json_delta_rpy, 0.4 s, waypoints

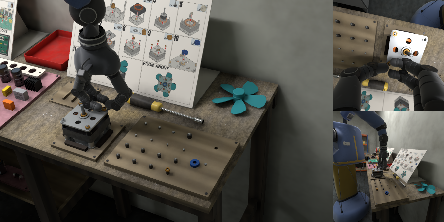R 665 25 65, 0 -1 -100, -90 43 0, 1, tips 0 -12 160, 15 13 161, -15 9 160. Camera 787 -917 766, 2 79 -62, 99 -9 -7

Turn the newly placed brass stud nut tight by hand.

{"arm": {"position": {"x": 3.0, "y": -4.2, "z": -0.4}, "rotation": {"roll": -0.3, "pitch": -0.2, "yaw": -36.4}, "thumb": {"thumb_x": 0.0, "thumb_y": 5.4, "thumb_z": -5.1}, "index": {"index_x": 0.0, "index_y": -7.5, "index_z": -4.4}, "middle": {"middle_x": 0.0, "middle_y": -3.9, "middle_z": -3.0}}}
